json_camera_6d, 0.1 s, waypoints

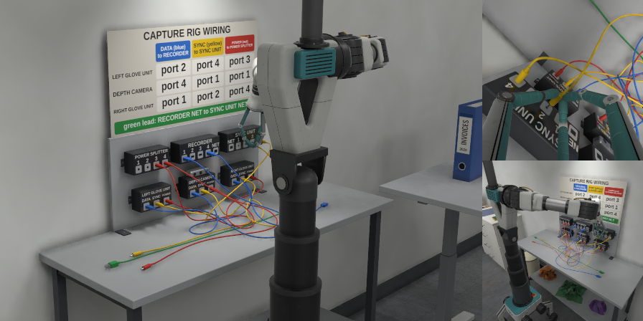R 43 -55 2639, -11 88 47, -51 35 -79, 4, tips 0 -13 198, 3 5 196, -6 4 197. Base. Camera 843, 1 -97 -26
{"arm": {"position": [0.043, -0.055, 2.639], "rotation": [0.853, 0.326, -0.407, -0.509, 0.352, -0.785], "gripper": 0.004, "thumb": [0.000, -0.013, 0.198], "index": [0.003, 0.005, 0.196], "middle": [-0.006, 0.004, 0.197]}, "base": [0.000, 0.000, 0.000]}

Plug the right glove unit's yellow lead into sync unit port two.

{"arm": {"position": [0.037, -0.057, 2.644], "rotation": [0.853, 0.327, -0.407, -0.510, 0.353, -0.785], "gripper": 0.013, "thumb": [0.000, 0.005, 0.192], "index": [-0.014, -0.007, 0.187], "middle": [0.014, -0.010, 0.187]}, "base": [0.000, -0.001, 0.000]}
